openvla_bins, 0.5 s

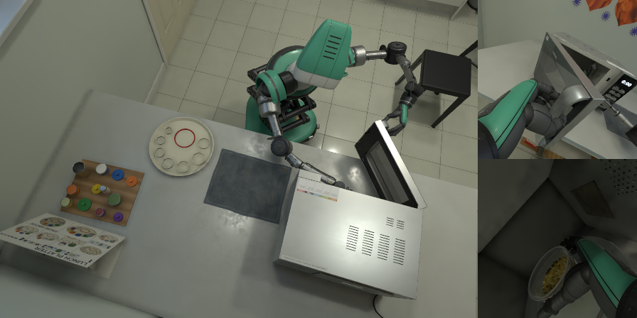R 488 342 1373, 58 81 -13, -81 56 -17, 96, tips 15 -26 115, 21 118 117, 4 117 119, -13 115 116, -28 110 98. L 670 -145 1453, -82 44 36, -32 -88 36, 22, tips 16 -32 123, 25 -65 126, 4 -71 126, -13 -68 122, -28 -61 109. Base. Camera 1522, 0 -36 -93

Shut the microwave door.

125 117 130 129 127 134 255 129 128 128 128 129 127 128 132 125 128 131 126 127 130 125 128 128 128 128 128 128 19 128 128 128 128 128 128 128 128 128 128 128 128 128 128 128 128 128 128
